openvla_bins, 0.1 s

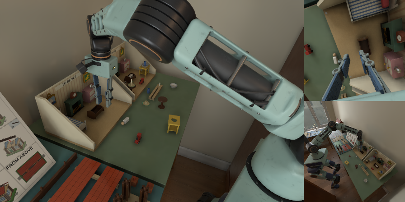R -188 -4 765, -10 81 58, -92 -29 25, 31. Base. Camera 557, 10 -81 -58

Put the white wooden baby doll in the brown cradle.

144 129 127 127 134 131 48 128 128 128
